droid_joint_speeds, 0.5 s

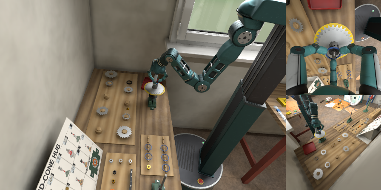R joints -9 9 123 -22 -98 -154, 447 17 192, 0 0 -100, -89 45 0, 36, tips 0 -26 136, 23 13 136, -23 13 136. Torso joints 728. Base. Camera 321 980 914, 15 -74 -66, -95 -29 11

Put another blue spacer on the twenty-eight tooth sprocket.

[0.14, 0.03, -0.08, 0.25, -0.05, 0.02, 0.86, 0.000, -0.002, 0.002, 0.000, 0.002, 0.000, 0.000, 0.002, 0.000, 0.000, 0.000, 0.000, 0.000]
